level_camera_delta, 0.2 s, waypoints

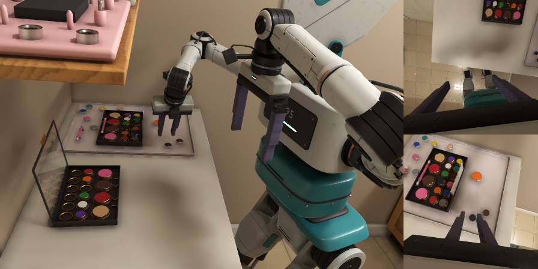R -56 613 1095, -11 92 37, 96 1 27, 36. L 158 390 699, 0 100 0, -40 0 92, 128. Base. Camera 683, 6 49 87, 99 -11 0

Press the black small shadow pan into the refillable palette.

R507512507500507499500 L500500500 B500500500
